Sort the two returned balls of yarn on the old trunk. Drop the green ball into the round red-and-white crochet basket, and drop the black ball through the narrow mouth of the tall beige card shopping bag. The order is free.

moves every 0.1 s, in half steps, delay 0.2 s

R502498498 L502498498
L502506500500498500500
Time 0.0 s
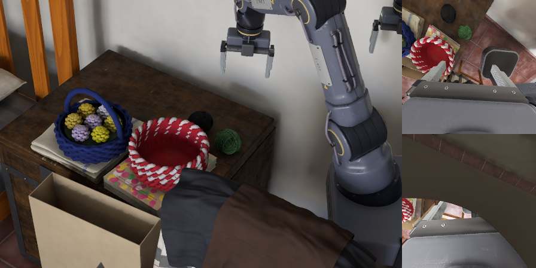C542 R636763634500600500600500491110e682682574 L534774619500600500600500491110e561678555

L500520506502496500500
L500542512502492502500
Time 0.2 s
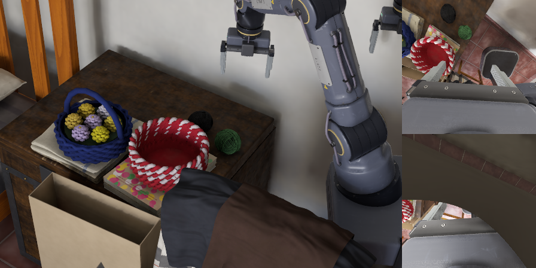C542 R636762634500600500600500491110e682682574 L534774619500600500600500491110e561678555

L499562518502488502500
L499582524502486502500
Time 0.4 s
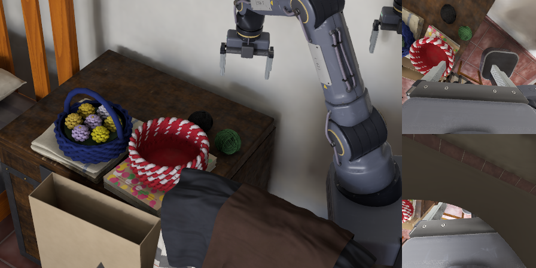C542 R636762634500600500600500491110e682682574 L533777620500600501600500493110e560679556

L495596528504482502500
L495604528504482504500
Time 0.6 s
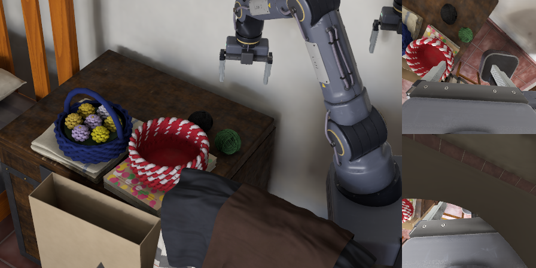C542 R636762634500600500600500491110e682682574 L533784623499600501600501497110e559680560

L493608528504482504500
L493606528504482502500
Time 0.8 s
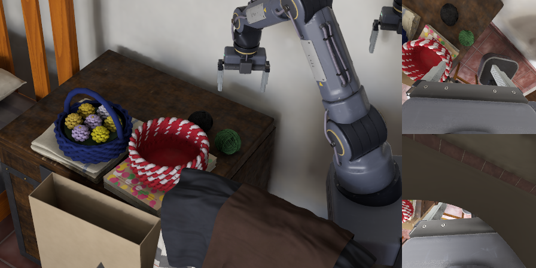C542 R636762634500600500600500491110e682682574 L532794626499600502600501504110e557684567

L491602526504480502500
L493600524504482504500
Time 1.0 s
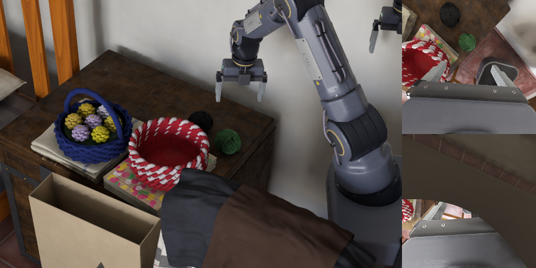C542 R636762634500600500600500491110e682682574 L531808629497600503599502512110e553691579

L493588520504484504500
L494568514504488502500
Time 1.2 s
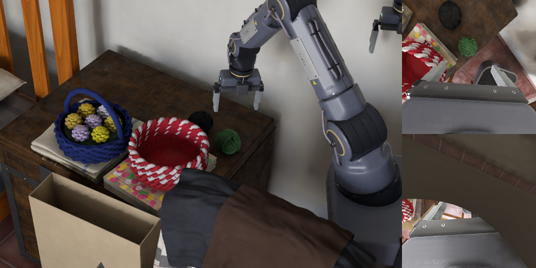C542 R636762634500600500600500491110e682682574 L530819632496600504598503519110e551698587

L496550508502492502500
L498526504502496502500
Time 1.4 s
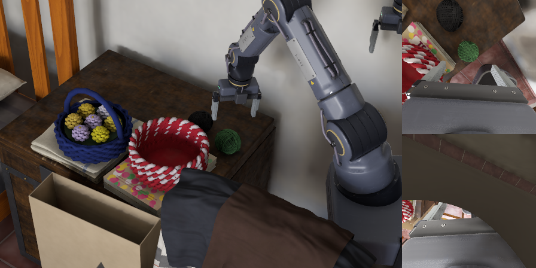C542 R636762634500600500600500491110e682682574 L530827634495600504597503523110e550703592

L500510502
hold
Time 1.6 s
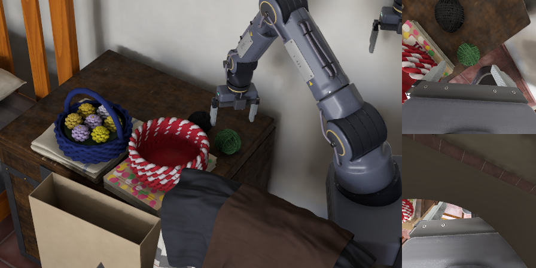C542 R636762634500600500600500491110e682682574 L529830635495600505597504525110e549704593

L502498498500500500500
L502496498
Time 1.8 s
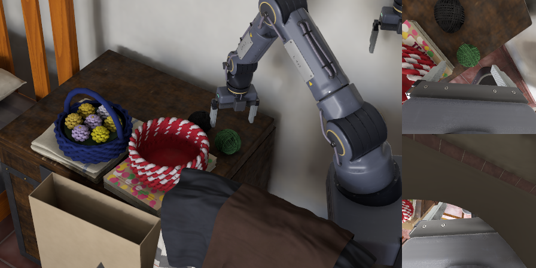C542 R636762634500600500600500491110e683682574 L529831635495600505597504525110e549705594

hold
L500500500
L500514500
L500530500
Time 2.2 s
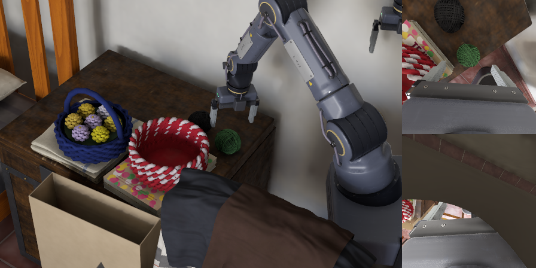C542 R636762634500600500600500491110e682682574 L529831635495600505597504525110e549706594

L500554500
L498570500
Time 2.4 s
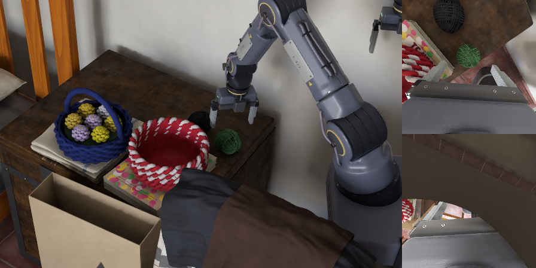C542 R636762634500600500600500491110e682682574 L529833635495600505597504525110e549706595

L498572498
L498558500
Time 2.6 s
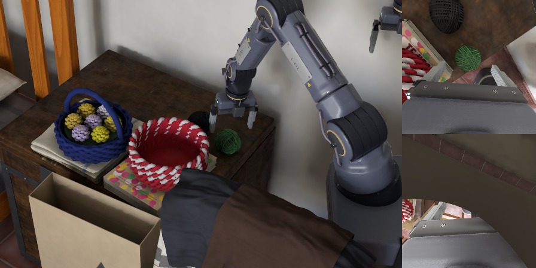C542 R636762634500600500600500491110e682682574 L529841635495600505597504525110e547713599

L500546500
L500536500500500500460
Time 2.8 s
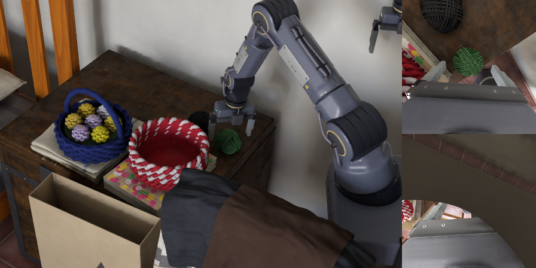C542 R636762634500600500600500491110e682682574 L528847635495600505597504525110e547716601

L500530500500500500460
L500526500502500500460
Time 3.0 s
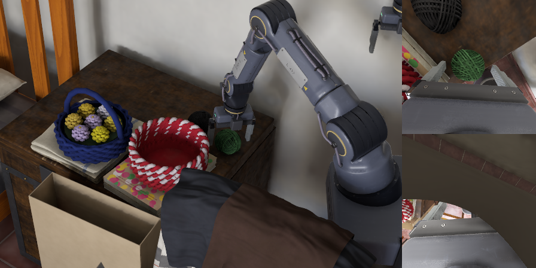C542 R636762634500600500600500491110e682682574 L528851635495600505597504525110e546720603

hold
L502504498
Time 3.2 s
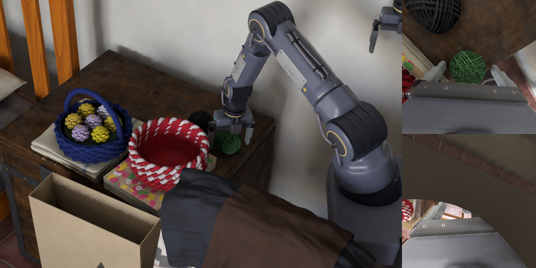C542 R636762634500600500600500491110e683682574 L528855636495600505597504525110e545725604

L502498500500500500460
L502498498500500500460
